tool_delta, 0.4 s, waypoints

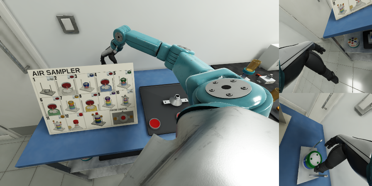R -178 368 582, 0 100 1, -90 0 44, 83, tips 15 -2 125, 21 95 125, 4 96 125. L -353 468 -58, 5 100 -4, 79 -6 -61, 96, tips 15 12 123, 21 -106 124, 4 -106 125. Base. Head -53 46. Camera 1360, 0 72 70, 100 0 0

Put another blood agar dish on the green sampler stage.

R496424470500500487501t500499500i500500500m500500500 L501500500501500500500 B500500500
